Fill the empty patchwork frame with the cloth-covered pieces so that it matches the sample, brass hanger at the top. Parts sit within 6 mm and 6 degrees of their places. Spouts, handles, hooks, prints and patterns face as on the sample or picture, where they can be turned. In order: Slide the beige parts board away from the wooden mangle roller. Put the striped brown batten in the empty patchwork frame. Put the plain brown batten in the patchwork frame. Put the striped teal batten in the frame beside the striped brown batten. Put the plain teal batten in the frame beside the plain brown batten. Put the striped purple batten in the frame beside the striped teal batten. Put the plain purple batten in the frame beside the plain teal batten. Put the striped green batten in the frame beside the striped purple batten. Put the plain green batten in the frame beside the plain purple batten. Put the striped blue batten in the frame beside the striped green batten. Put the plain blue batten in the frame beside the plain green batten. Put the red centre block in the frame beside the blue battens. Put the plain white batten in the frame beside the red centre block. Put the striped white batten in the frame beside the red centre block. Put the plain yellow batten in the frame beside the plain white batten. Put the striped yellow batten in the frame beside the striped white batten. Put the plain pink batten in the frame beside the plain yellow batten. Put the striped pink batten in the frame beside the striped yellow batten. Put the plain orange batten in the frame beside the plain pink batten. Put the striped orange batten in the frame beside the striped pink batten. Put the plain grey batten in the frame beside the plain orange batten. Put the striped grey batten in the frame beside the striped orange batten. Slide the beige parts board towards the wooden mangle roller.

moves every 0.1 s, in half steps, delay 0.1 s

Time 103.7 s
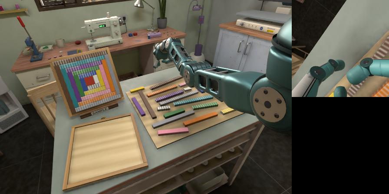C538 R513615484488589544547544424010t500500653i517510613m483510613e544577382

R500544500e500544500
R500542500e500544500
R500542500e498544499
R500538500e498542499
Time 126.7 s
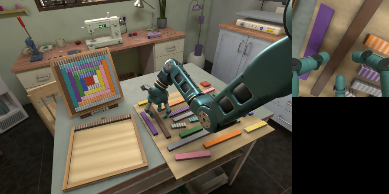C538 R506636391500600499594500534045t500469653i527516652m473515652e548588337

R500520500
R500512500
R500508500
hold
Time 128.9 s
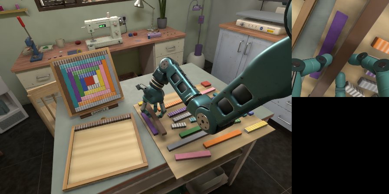C538 R499631387500600500594500534031t500476652i520512652m479512652e546588336

R406480450500496500500
R401484447
R399488446
R399492446i497497498m503497498
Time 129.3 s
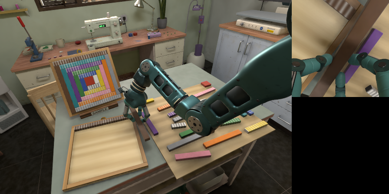C538 R480627377500600501593499536031t500476652i520512652m480512652e538587334

R401496447499502502500
R398498448i497497499m503497499
R399498446499504502500i498497499m502497499
R401498447499504502500
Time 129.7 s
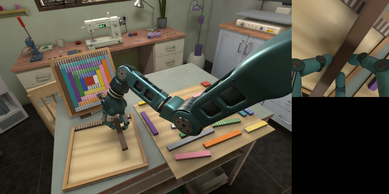C538 R459627366500600500594500535031t500476652i520512652m480512651e528584332

R401498447502506501500
R399498446502506501500
R401498447499508502500
R408500451499508502500
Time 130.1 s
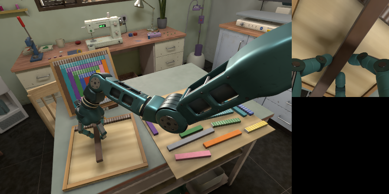C538 R436626354501600500595499531031t500476652i520512652m480512651e511575329

R420500458501508503500
R437498468501506503500
R459498479
R478498490499502502500
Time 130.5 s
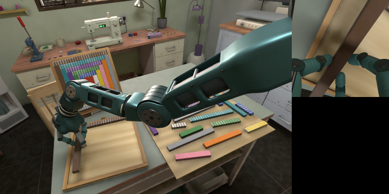C538 R423626346500600500596500527031t500476652i520512652m480512651e502567327

hold
hold
hold
R500504500
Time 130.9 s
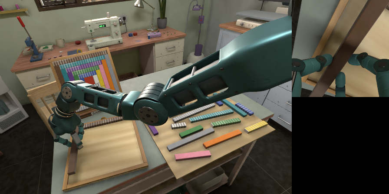C538 R422626346500600500597500526031t500476652i520512652m480512651e501566327

R500514500e501514498
R500522500e501524498
R500520500e501526498
R500506500e501512498
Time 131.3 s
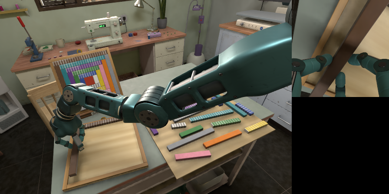C538 R422630346500600500597500526031t500476652i520512652m480512651e501570327

hold
hold
hold
hold
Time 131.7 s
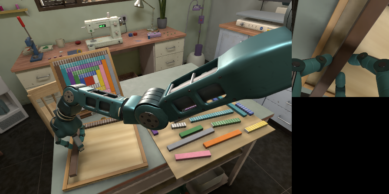C538 R422630346499600500597501526031t500476652i520512652m480512651e501570327

R502522501497500498500
R502540501495500497500
R502542501495500497500
R500530500
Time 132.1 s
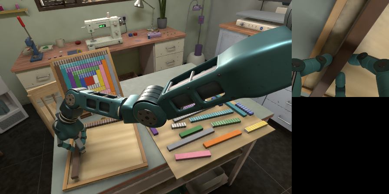C538 R422635346501600498597500526031t500476652i520512652m480512651e500569328

R499518506
R497510510
R498508508503502502500
R501510503508502502500t500503499
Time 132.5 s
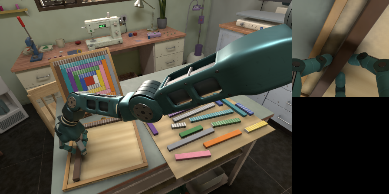C538 R422639347501600497596500526031t500476652i520512651m480512651e498565329

R500508500t500501500i499500500m501499500
Rt500499500i501500500m499500500
R500500500t500499500i502501500m498501500
Rt500498500i502501500m498501500
Rt500498500i503502500m497502500
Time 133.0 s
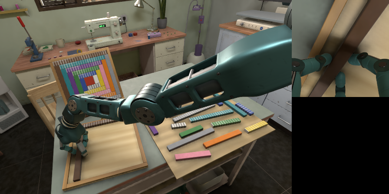C538 R422640347500600500597500525033t500474652i521512652m479512651e499567328

Rt500497500
Rm499501500
R500500500501500503500
R500492500495500516500
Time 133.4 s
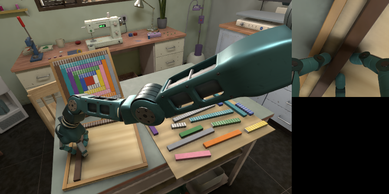C538 R422640347500600500597500525039t500472652i524514652m476514651e499567328

R502486501492500530500m499500500
R500486500491500532500i501501501m499501501
R492490498494500526500
R481496493495500516500m499501501
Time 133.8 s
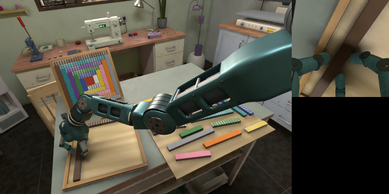C538 R422638347485599496595516525040t500471652i524514652m476514652e507576327

R476500493
R476500493
R482500494
hold
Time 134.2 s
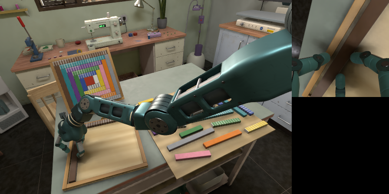C538 R417637346478597494594523525041t500471652i525514653m475514653e506575327

R498498499
hold
hold
R497490501503498490500t500498500i502501500m498501500
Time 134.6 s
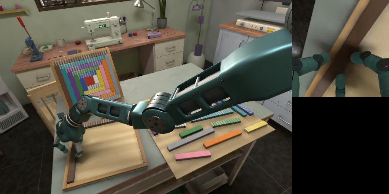C538 R416637345478597494594523525041t500471652i525514653m475515653e506574327

R500480500505498480500
R511476504506500482500
R533486510503500490500
R561490519501498494500
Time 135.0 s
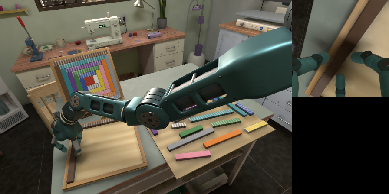C538 R417634346487599497596513526045t500469652i527515653m473515653e502571328

R580486526501496494500
R599486530501498494500
R608488533501498494500
R614490534501498494500
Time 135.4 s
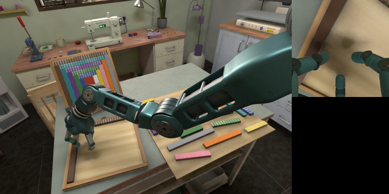C538 R432631350491600498596510528045t500469652i527516653m473516653e513581327

R614492534501498494500
R616494535501502494500
R613494536501502494500
R613496536500504493500
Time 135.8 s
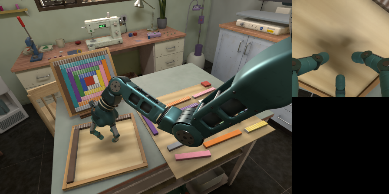C538 R455629357494600499596506528045t500469652i527516653m473516653e528590326

R613498536499506495500
R613498536500508496500
R613498536500508496500
R613498536500510496500
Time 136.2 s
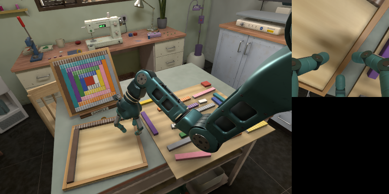C538 R482629365497600500597503523045t500469652i527516653m473516653e544596324

R613500536500512496500
R613500536502516497500
R614500534499518497500
R614500534499518497500
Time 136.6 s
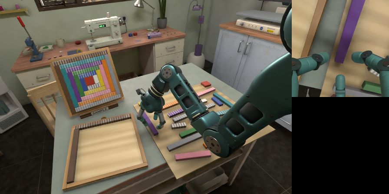C538 R502628372499600500599501516045t500469652i527516653m473516653e551597322

R613500536499520497500
R613500536501522498500
R613500536501522498500
R613500536501522498500
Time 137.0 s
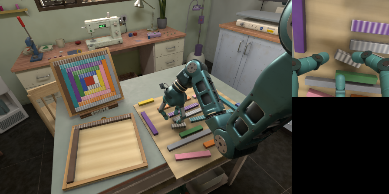C538 R525628379499600500600501501045t500469652i527516653m473516653e558598321

R615500537499524497500
R615500537499524497500
R612498538501522498500
R604500533501518498500
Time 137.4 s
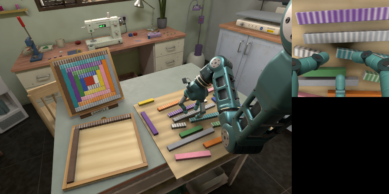C538 R552628387499600500599501483045t500469652i527516653m473516653e565597324

R593500531501516498500
R570500522499512497500
R549498515499508497500
R524498507501504498500
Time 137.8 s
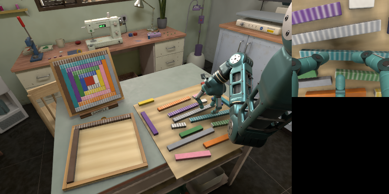C538 R568628392499600500597501474045t500469652i527516653m473516653e569596328

R508500502
hold
hold
R499524502498500499500
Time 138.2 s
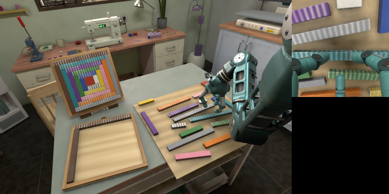C538 R571628393500600501596500472045t500469652i527516653m473516653e570596329

R499548502
R500558500
R500550500
R500536500
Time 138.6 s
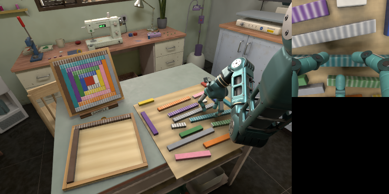C538 R571636393500600499596500472045t500469652i527516653m473516653e569596328

R498522499
R500510500
hold
hold
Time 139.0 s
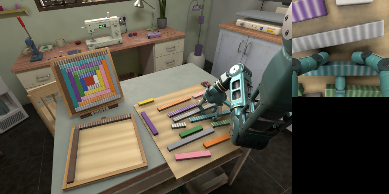C538 R571641393500600500596500472045t500469652i527515652m473516652e569597326

Rt500503500i498499500m502499500
Rt500508500i493496500m507496500
Rt500501500i498499500m502499500
Rt500504499i493496498m507496498
Rt500505498i493496497m507496497
